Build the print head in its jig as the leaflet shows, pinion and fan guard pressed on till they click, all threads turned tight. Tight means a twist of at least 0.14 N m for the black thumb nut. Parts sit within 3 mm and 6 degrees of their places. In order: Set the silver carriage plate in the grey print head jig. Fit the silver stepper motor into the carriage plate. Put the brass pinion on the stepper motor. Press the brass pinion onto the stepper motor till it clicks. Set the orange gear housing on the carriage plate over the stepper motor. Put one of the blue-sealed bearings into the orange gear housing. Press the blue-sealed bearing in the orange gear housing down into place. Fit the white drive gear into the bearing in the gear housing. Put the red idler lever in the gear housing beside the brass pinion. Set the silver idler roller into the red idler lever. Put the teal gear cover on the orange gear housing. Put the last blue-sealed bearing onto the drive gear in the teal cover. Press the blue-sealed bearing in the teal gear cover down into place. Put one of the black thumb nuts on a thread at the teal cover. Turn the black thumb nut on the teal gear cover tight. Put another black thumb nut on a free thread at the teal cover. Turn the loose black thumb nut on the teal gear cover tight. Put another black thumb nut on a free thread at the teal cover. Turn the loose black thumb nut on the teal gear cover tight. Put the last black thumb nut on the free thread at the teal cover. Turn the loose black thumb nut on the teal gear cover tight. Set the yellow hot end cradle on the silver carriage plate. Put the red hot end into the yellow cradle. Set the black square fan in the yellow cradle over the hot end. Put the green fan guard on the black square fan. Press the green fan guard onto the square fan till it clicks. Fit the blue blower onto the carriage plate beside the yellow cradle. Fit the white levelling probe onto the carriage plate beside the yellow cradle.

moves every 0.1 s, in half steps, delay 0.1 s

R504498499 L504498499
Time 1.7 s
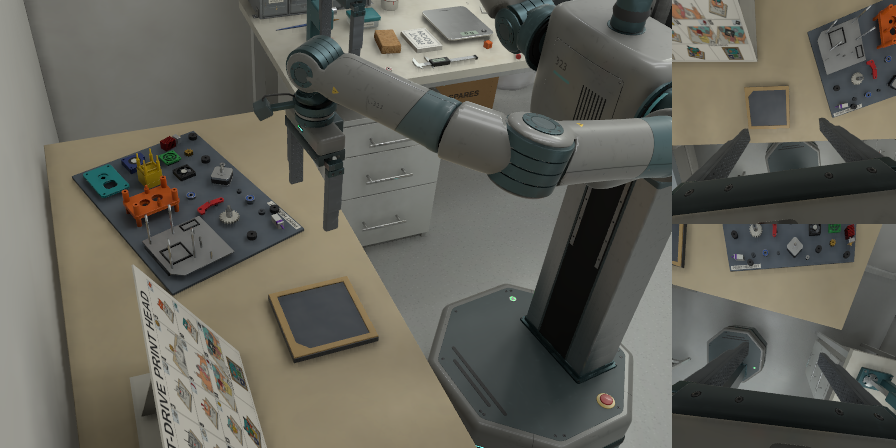C541 R507693615500600500454500589128e552615687 L497702493500600500454500589128e573646456

B501496503
B503487511
B507474523
L497500504 B511462534
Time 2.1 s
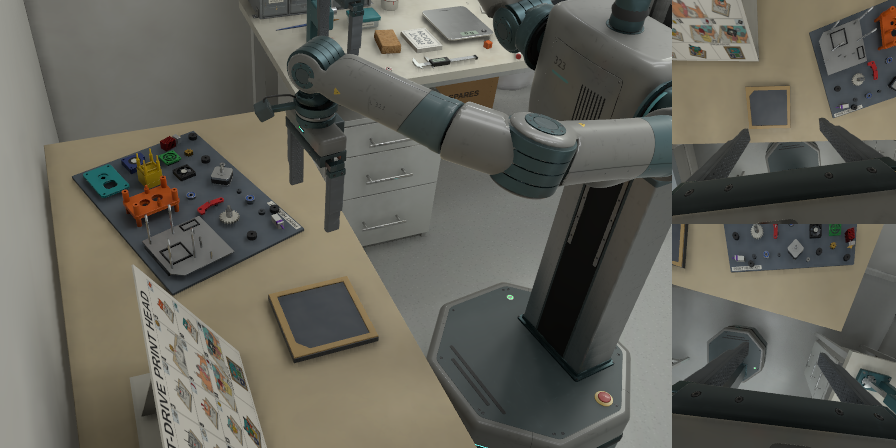C541 R505693614500600500453500588128e549615687 L497702492500600500453500588128e573646457

R495502505 B515451543
B517444550
B519439555
B519438557
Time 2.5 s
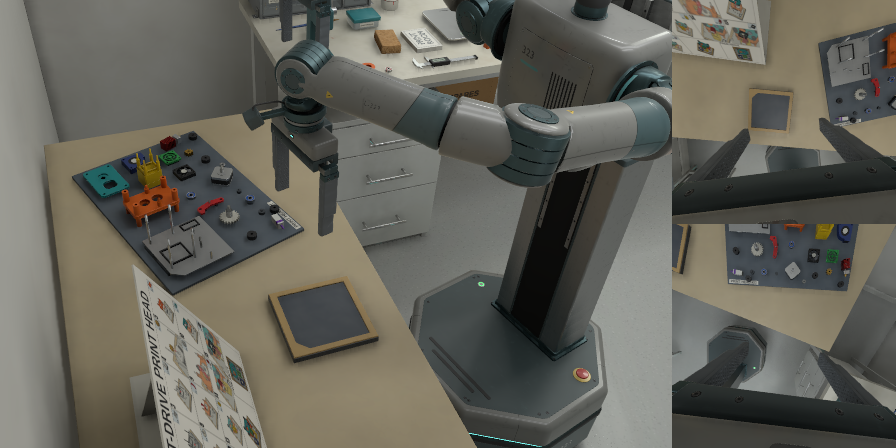C541 R485693610501600500442500581128e523615688 L492703488500600500442500581128e573646463

B519439556
B517443552
B515450545
B512460537
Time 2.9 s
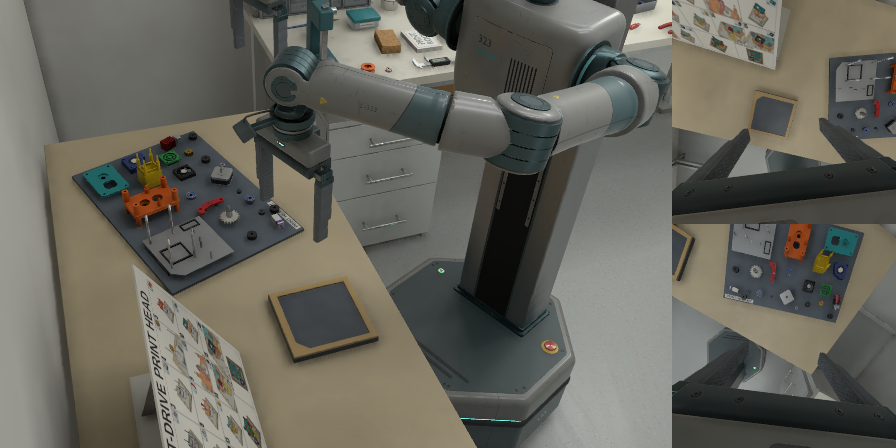C541 R462694602501600500430500571128e487615685 L488703483501600500430500571128e573646470

B509471526
B505484515
hold
hold
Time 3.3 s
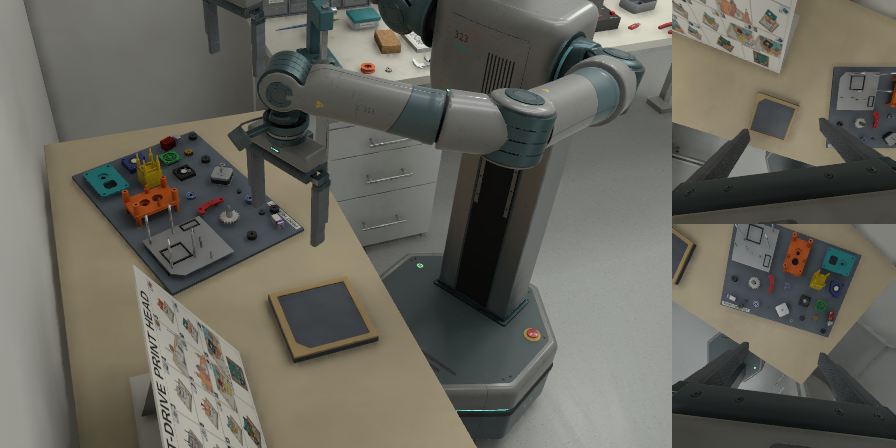C541 R453694597501600500425500566128e469614680 L487703480501600500425500567128e572646473

hold
hold
hold
hold
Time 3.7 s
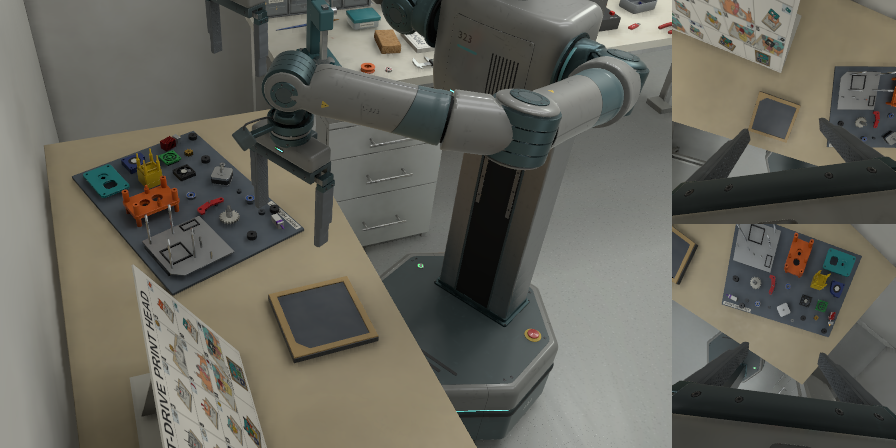C541 R454693597500600500425500567128e469615680 L488702480500600500425500566128e572646473

hold
hold
hold
hold
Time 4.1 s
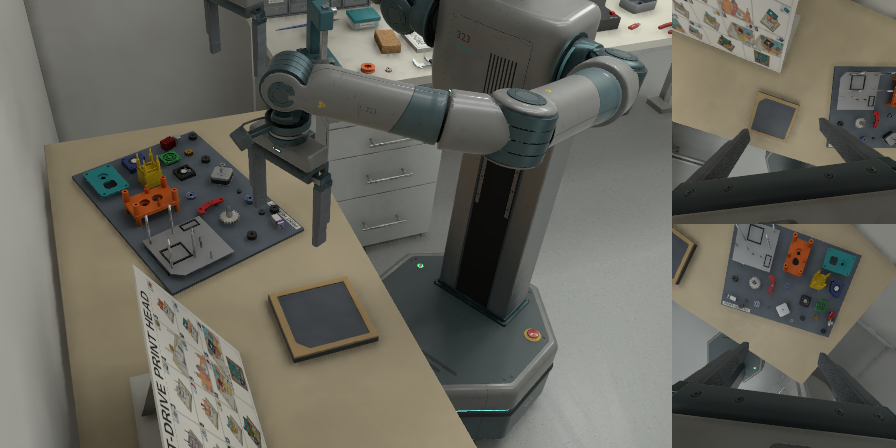C541 R453693597501600500425500567128e469615681 L487702480500600500425500567128e572646473

hold
hold
hold
R502496504500502500500
R499496506
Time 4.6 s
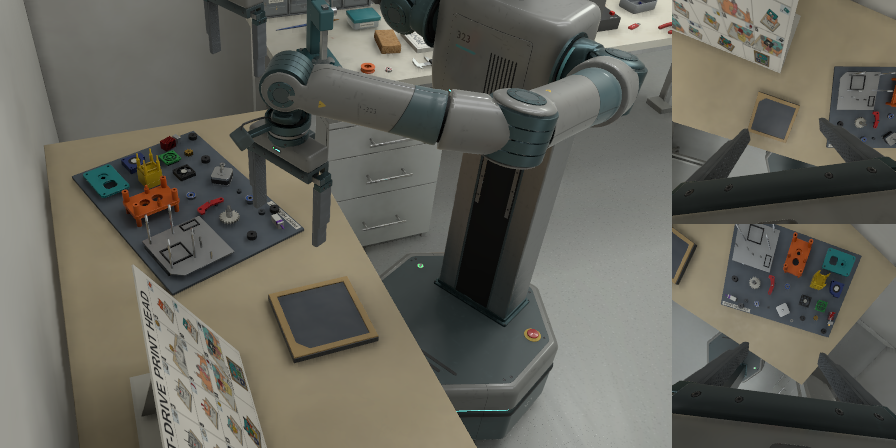C541 R453693597501600500425500567128e469615681 L487702480500600500425500567128e572646473

R496496510497506501500
R493498512497508501500
R492498516496510502500
R489498521494510501500e505514519
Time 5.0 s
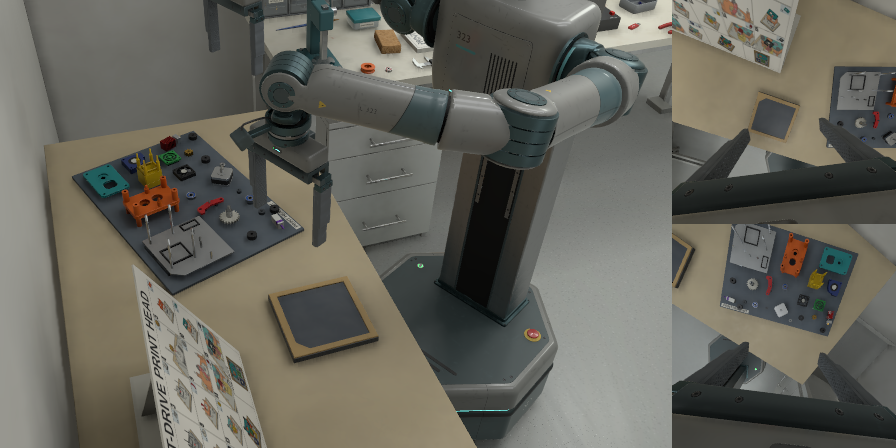C541 R452693599500600499428501569128e469616683 L487702480500600500425500567128e572646473

R488498523494512501500
R484498525496514500500
R483500527496516500500
R482502529494518499500e503530533
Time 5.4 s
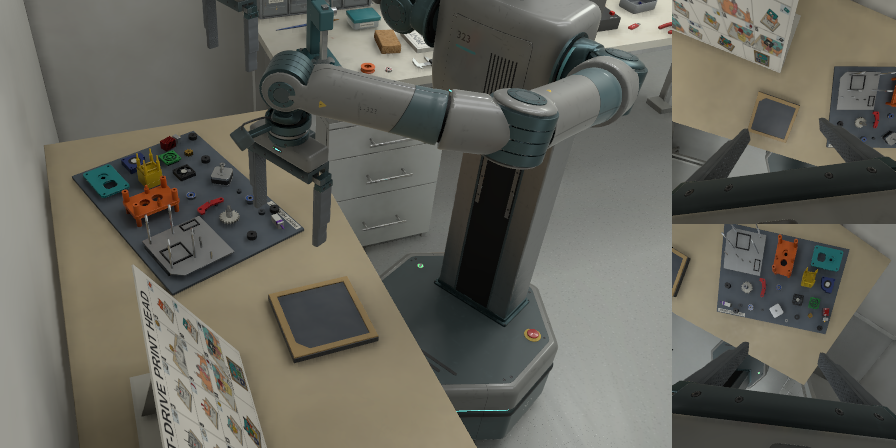C541 R449693603500600496433503574128e470619688 L487702480500600500425500567128e572646473

R482504529491518499500e506534536
R484506530491518499500e506538539
R484510530491520499500e505544538
R482514529490520496500e501548536
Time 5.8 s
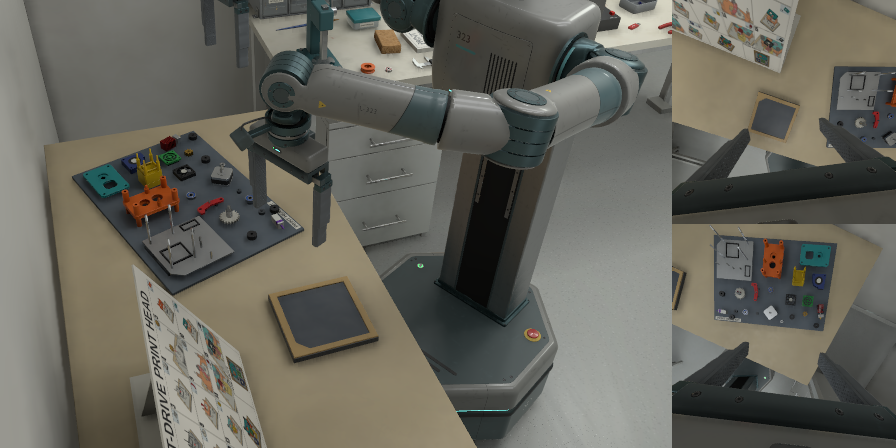C541 R446694608500600491441508581128e471625694 L487702480500600500425500567128e572646473

R483516527490520496500e501552533
R485518524492520495500e497556531
R486522519492520495500e495562527
R487526513490520494500e492566524
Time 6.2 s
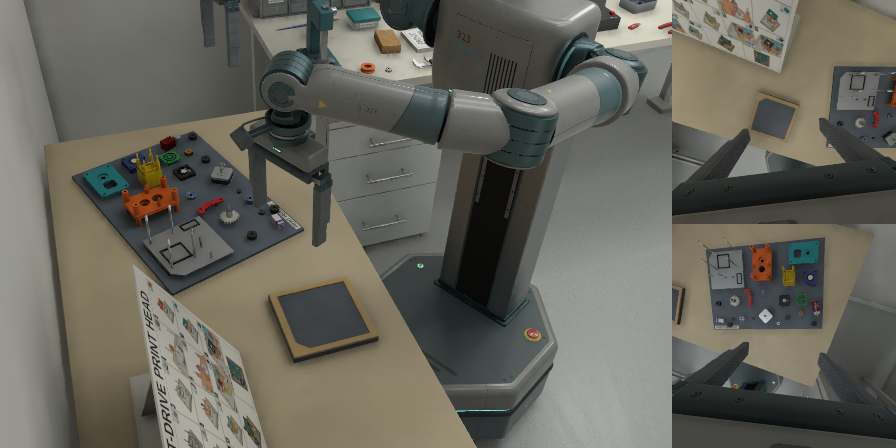C541 R442698612502599485452514586128e472635701 L487702480500600500425500567128e572646473

R489528507490518494500e490570520
R492530502490516494500e488574516
R493532496491516492500e483576508
R493534489491514492500e480578502
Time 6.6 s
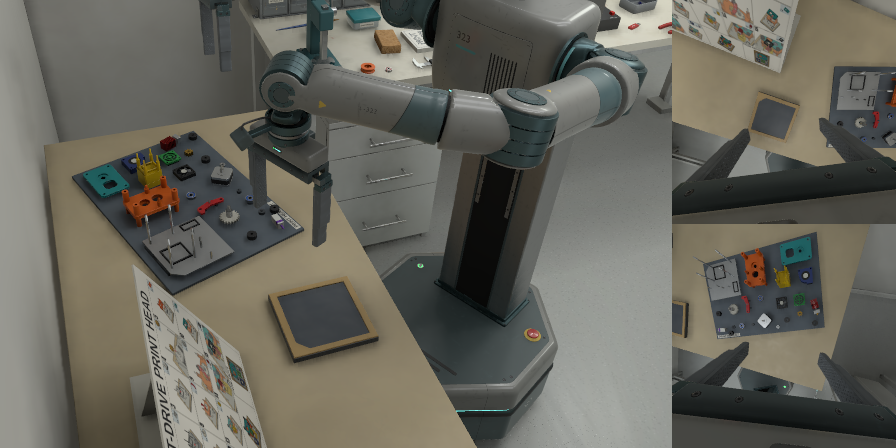C541 R440703613504597478462522590128e471646705 L487702480500600500425500567128e572646473

R495534481491514492500e475580491
R497534470491510492500e472582488
R500530462491510492500e467580477
R500528455494508491500
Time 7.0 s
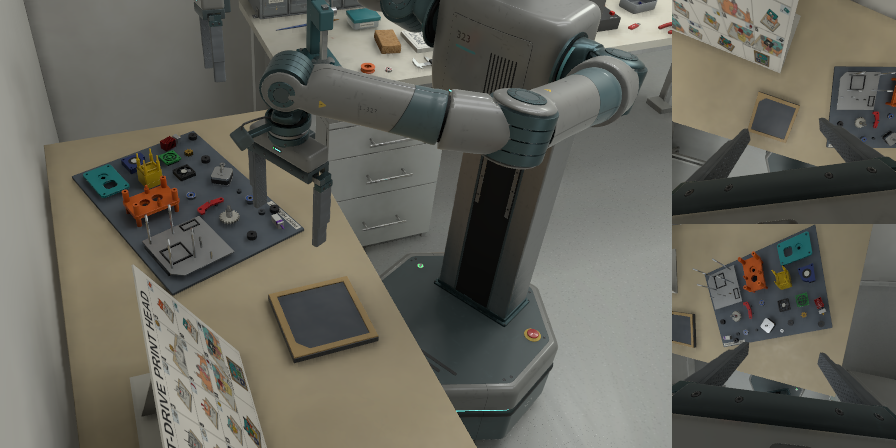C541 R439709609507596472470529591128e468658706 L487702480500600500425500567128e572646473

R501524449495506492500
R503522443494504494500e458566453
R507518436496502495500e460554447 Le495500504
R507514431e459546444
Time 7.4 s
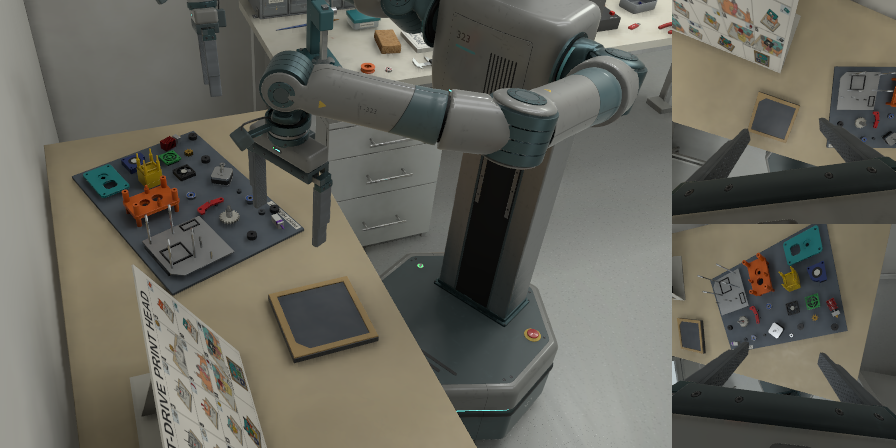C541 R438713601510594469475533591128e462671700 L487702480500600500425500567128e572646473

R509506425498500499500e455536432
R509502421e455532425
R512498427502496501500e458518427
R514496436503490502500e464510433
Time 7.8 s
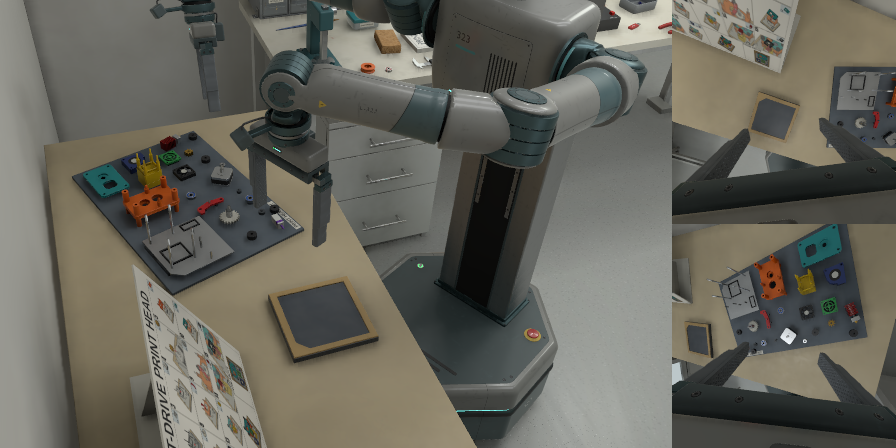C541 R439715588511594468475534591128e455677689 L487702480500600500425500567128e572646473

R518494445505482503500e465500431
R519494451505478503500e471496437
R519494458507476504500e472488438
R519490462508476505500e475478442
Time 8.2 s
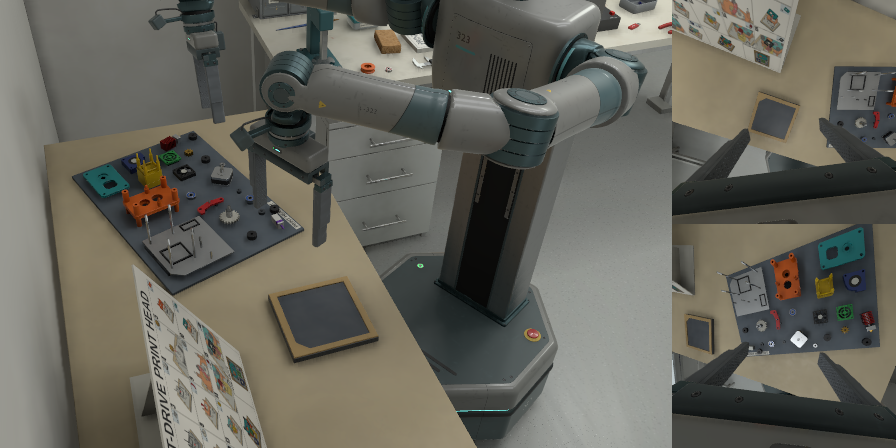C541 R442715579513595472466531589128e449678678 L487702480500600500425500567128e572646473

R516488467509476508500e477476439
R515484469509476508500e478472441
R512482472511476509500e483470445 Le496502502
R511482479511478509500e485466448 Le493508503
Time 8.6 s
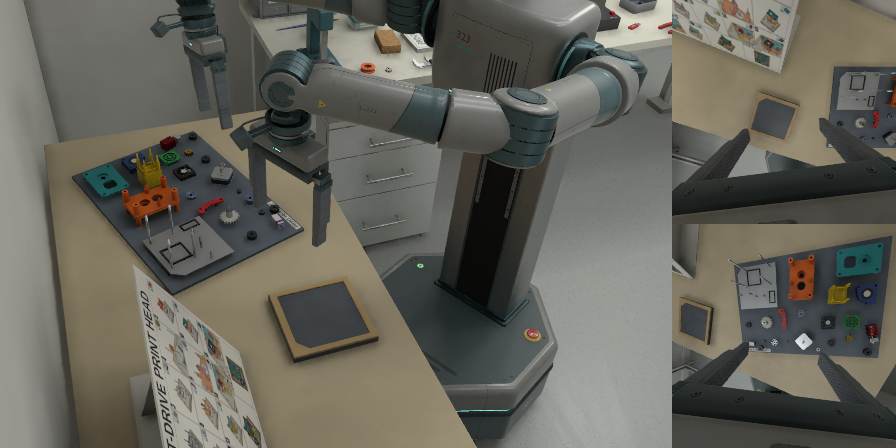C541 R444713573513597479452525584128e445674669 L487702480500600500425500567128e572645473

R510480480511480509500e487464452
R506480483511482509500e490462456
R505478484511484509500e491462457
R503478488511484509500e493462458
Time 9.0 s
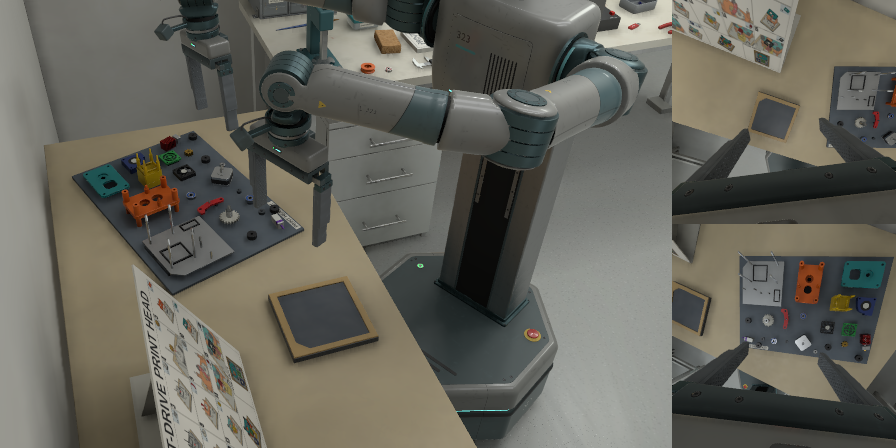C541 R445710570510599487442516580128e443667661 L487702480500600500425500567128e572646473

R504478490509486508500e495464462
R503478492509488508500e497464467
R501480494509490508500e498468473
R500480496509490508500e498472473
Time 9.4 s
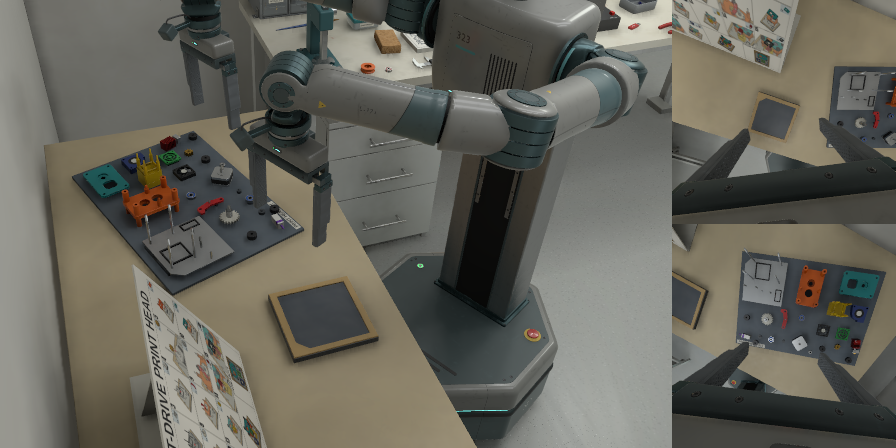C541 R445707568506600494435509575128e442661655 L487702480500600500425500567128e572646473

R499482497507492507500e499476478
R501484498506494506500e500478481
R500486500504496505500e501478487
R501488498504496505500e500484488
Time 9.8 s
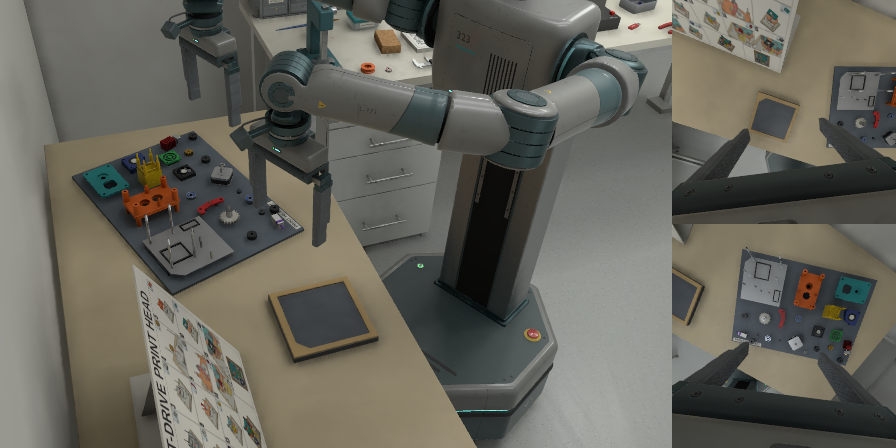C541 R444705567502600498431503572128e442656652 L487702480500600500425500567128e572646473

R500490500e501486491
R503492499503498502500
R502494501502498501500
hold
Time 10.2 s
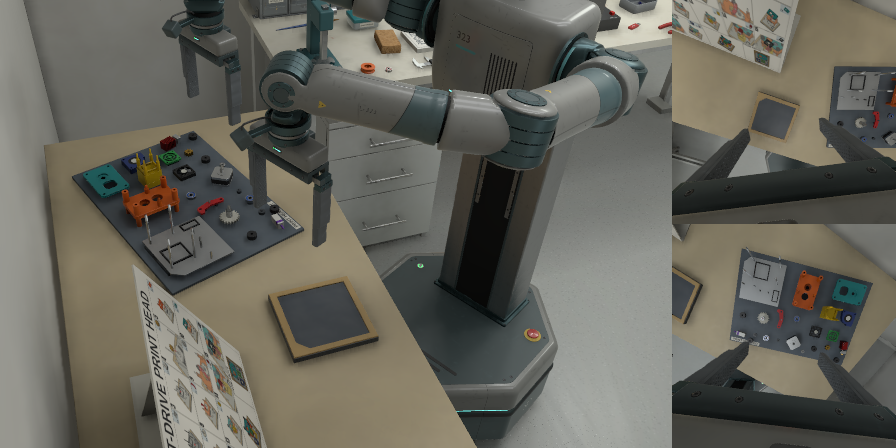C541 R444703567501600500430500571128e443653651 L487702480500600500425500567128e572646473

hold
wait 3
R506498499
R507496500
hold
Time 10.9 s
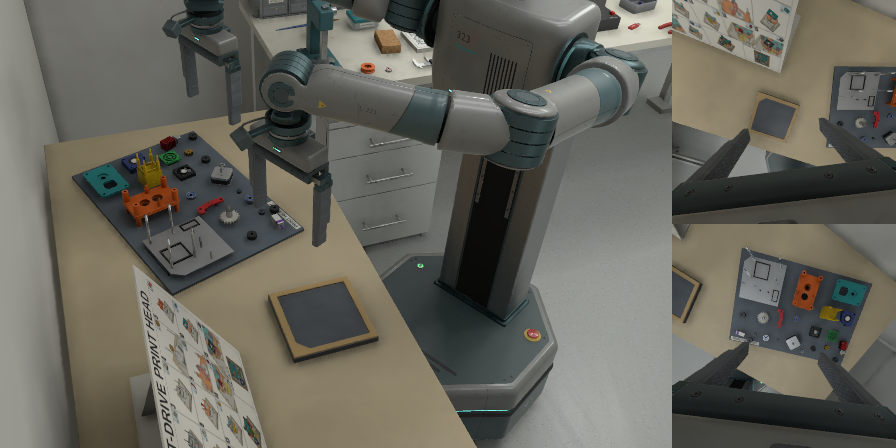C541 R444703567501600500429500571128e443653650 L487702480500600500425500567128e572646473

hold
hold
R499504490500500500476 L513498498
R495512474500502500500 L525498497
R483536436500504500500 L556498493
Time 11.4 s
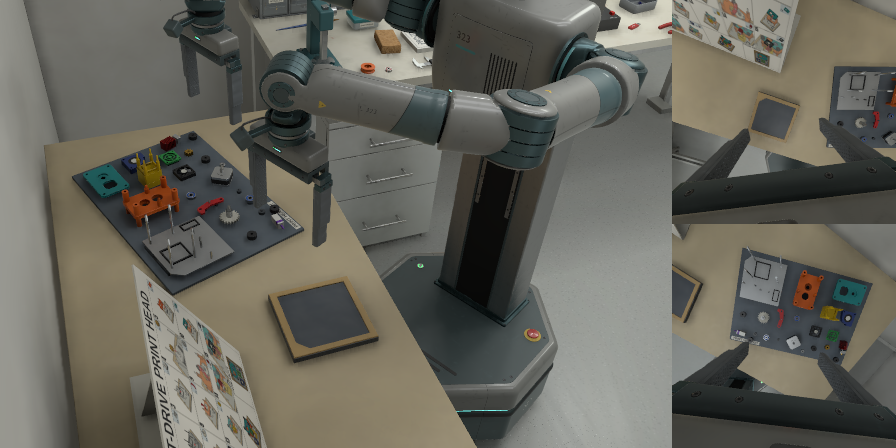C541 R444703567501600500429500571119e443653650 L488702480500600500425500567128e572646473

R474556397499506502500 L588498487
R463578362501508503500 L619498482
R458590344501510503500e498530348 L635498480e617498436
R456596343499510502500e507534344 L644498481e624498440
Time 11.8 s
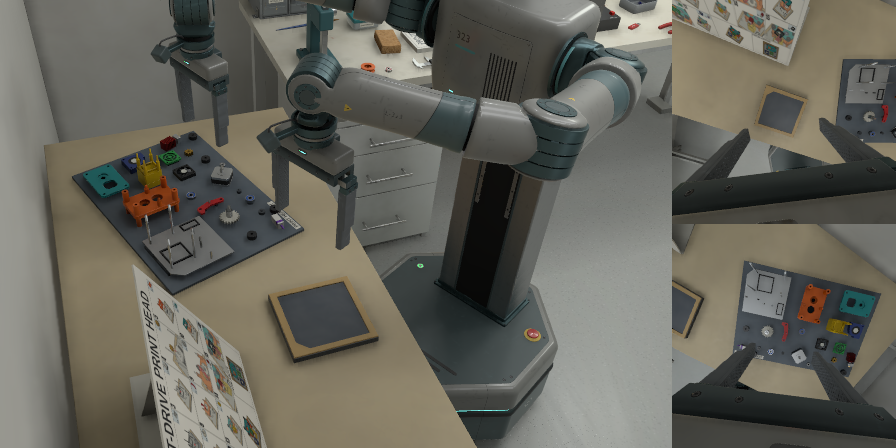C541 R440711553501600500432500573104e441656637 L499702478500600500425500567128e583646465

R458594356498510503500 L645498482e627500447
R466584387 L646498485e627504454
R479570421498504503500 L646498485
R489548458 L647498483
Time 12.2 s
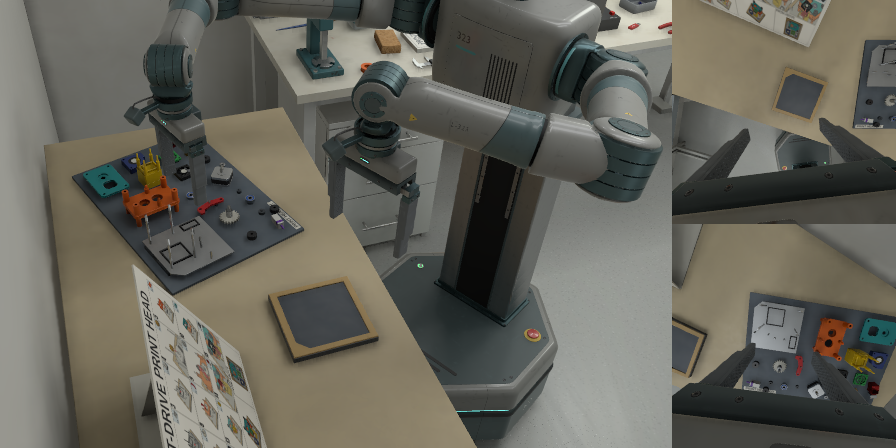C541 R433728528501600501436500577104e443661612 L523702475499600499425500567128e606645455

R495528481 L645496482
R499512494 L645496482
L644498484
L645500482
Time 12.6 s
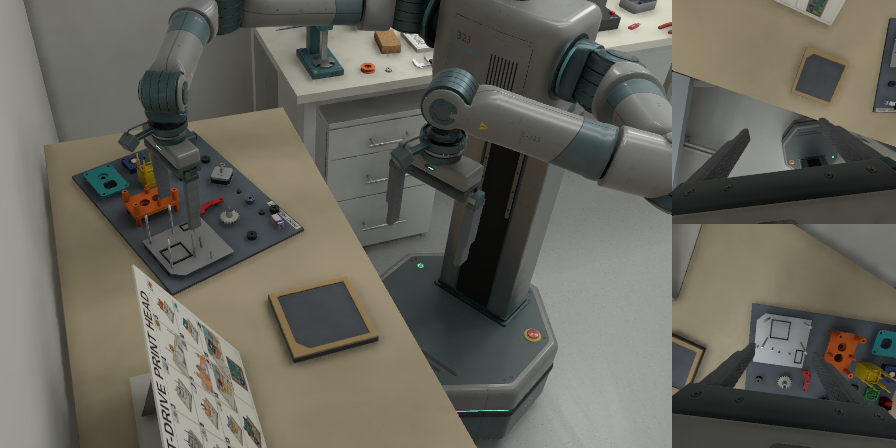C541 R431734522500600501436500577104e444665607 L547702471499600500425500567128e629647451

L644500481e638518505
L644498481e640518514
L640498483
R501498503 L626498486
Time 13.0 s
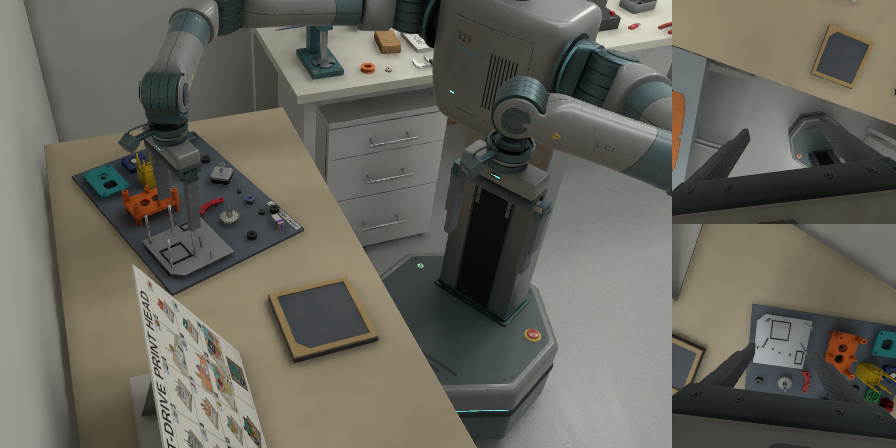C541 R431735522500600500436500577104e444665607 L571702468499600500425500567128e653650451

L606498488
L572498493
L543498496
hold
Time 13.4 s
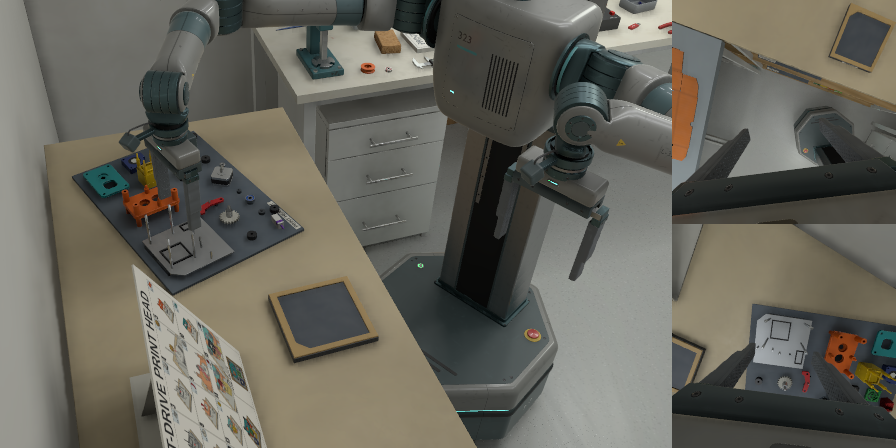C541 R431735522500600500436500577104e444665607 L590702465499600500425500567128e673654455

hold
hold
hold
hold
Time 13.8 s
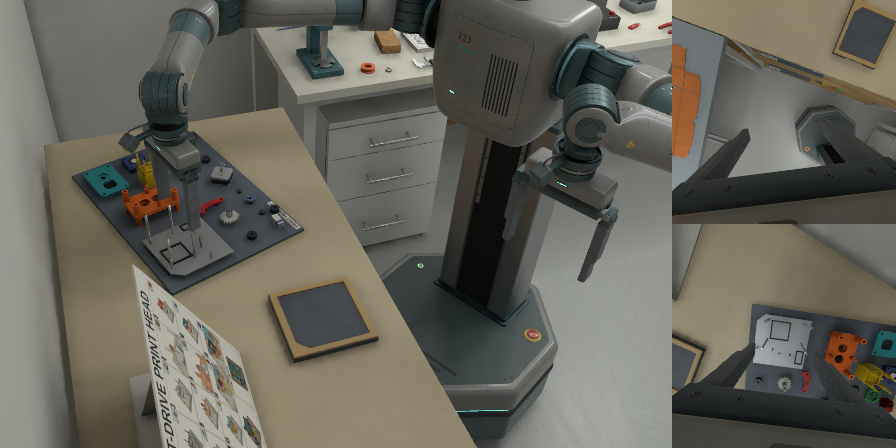C541 R431735522500600500436500577104e444665607 L592702465500600500425500567128e674655456

hold
R500498504 L502496504
L501496506
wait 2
R501498503
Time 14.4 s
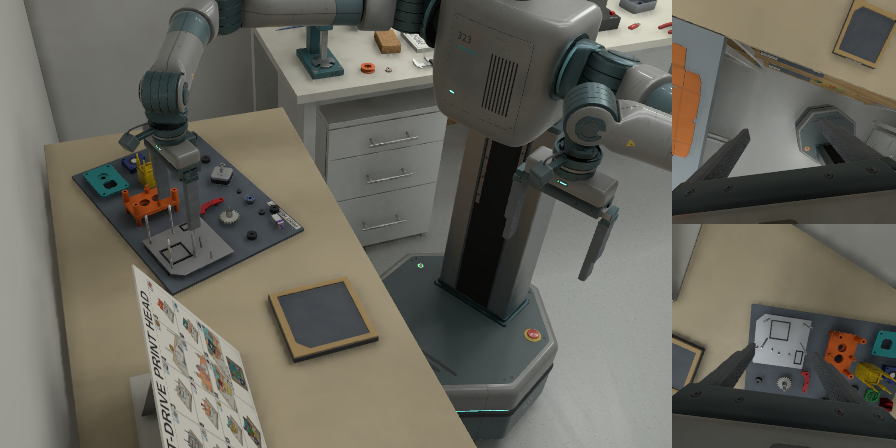C541 R431735522500600500436500577104e444665607 L593702465500600500425500567128e674655456

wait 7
R501504503
R501514503
R501532503
R502546504
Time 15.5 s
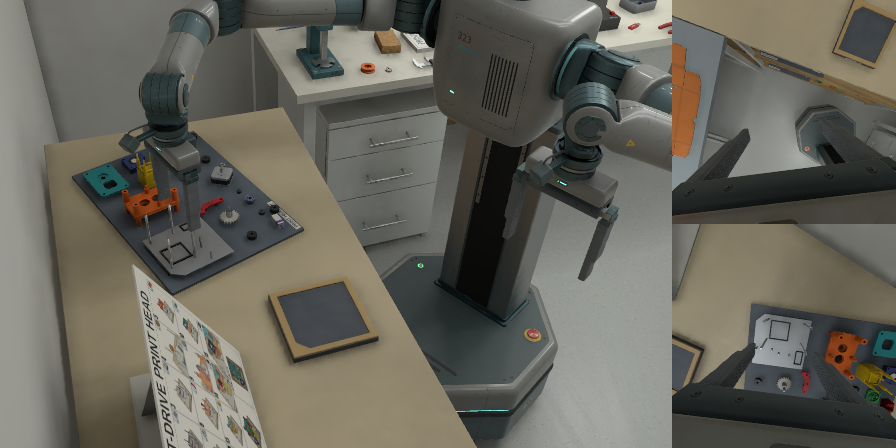C541 R431736522500600500436500577104e444665607 L593702465500600500425500567128e674655456

R502558504
R502562504
R501560503
R502554501
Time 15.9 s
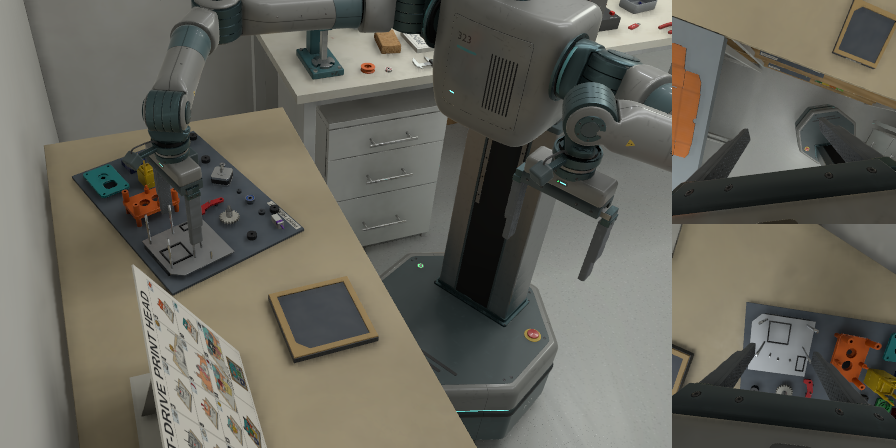C541 R431746523500600500436500577104e443670607 L593702465500600500425500567128e674655456

R502544501
R501532503
R501520503
hold
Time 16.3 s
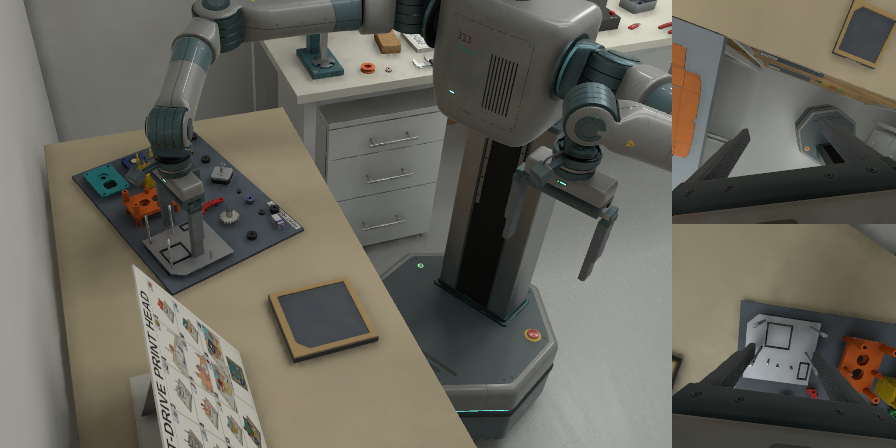C541 R431753523500600500436500577104e444674606 L593702465500600500425500567128e674655456

hold
R501500503
hold
R499500502500502500500
R500498500
R502498501
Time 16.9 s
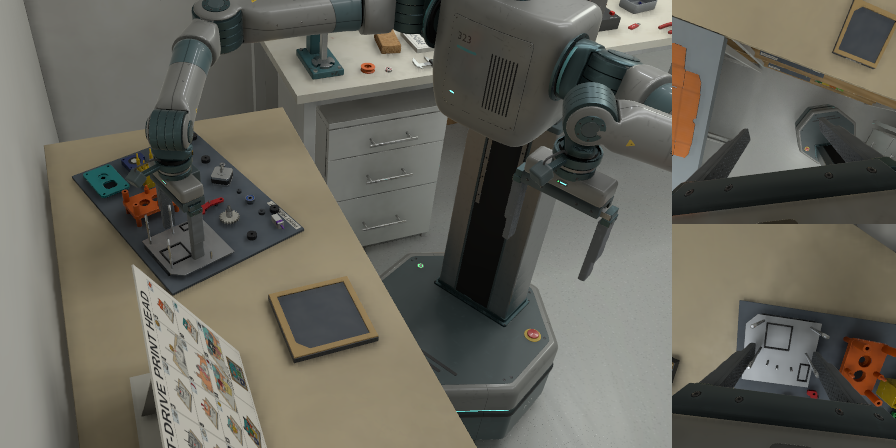C541 R431754523500600500436500577104e444675606 L593702465500600500425500567128e674655456

hold
hold
hold
R501498503500500500460
R501498503500500500460
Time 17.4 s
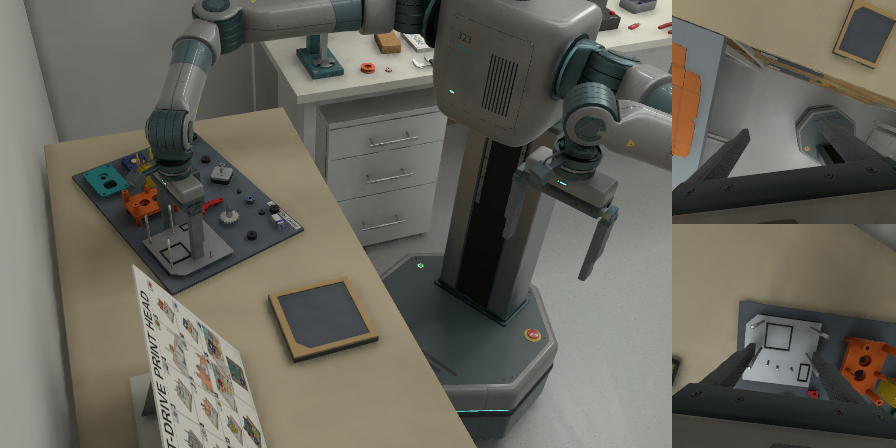C541 R431754523500600500437500578104e444675606 L593702465500600500425500567128e674655456

R501498503500500500460
R501498503498500499490
R502496501500500500490
R502490501500500500490
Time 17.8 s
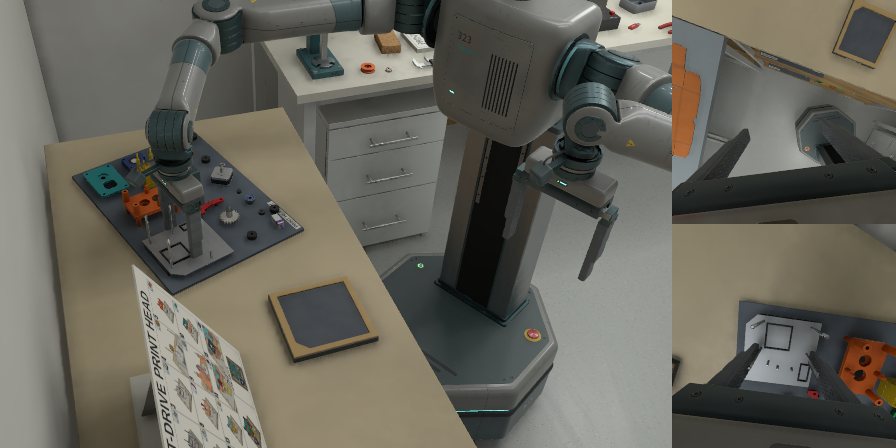C541 R431754523500600500437500578092e444675606 L593702465500600500425500567128e674655456

R506482499
R525472487498502499500
R547470473497506501500
R582476452499510502500
